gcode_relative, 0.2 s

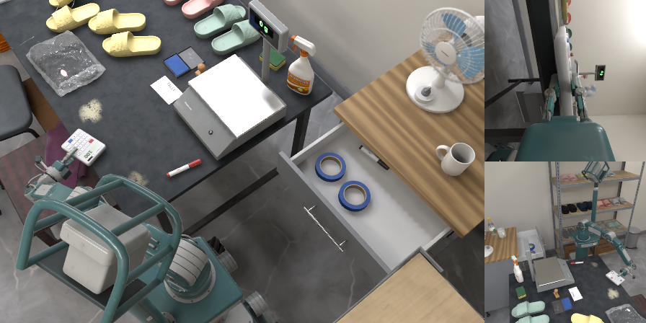R 684 89 15, 36 -93 0, 0 0 100, 15. Camera -392 77 1580, 38 -27 -89, -59 -81 -1

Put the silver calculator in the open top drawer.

G91 G1 X-1.0 Y2.4 Z22.0 A0.0 B0.0 C0.0 S0.3
